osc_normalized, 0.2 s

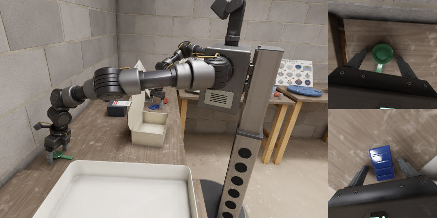R 532 -211 14, 5 22 -97, 97 -23 0, 88. L 663 525 15, 22 5 -97, 22 -97 0, 87. Base. Camera -40 987 581, 35 -84 -41, -91 -41 5

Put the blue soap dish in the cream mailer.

[0.003, 0.002, 0.000, 0.000, 0.000, 0.000, 0.11, 0.000, 0.000, -0.005, 0.000, 0.000, 0.000, 0.14, 0.000, 0.000, 0.000]
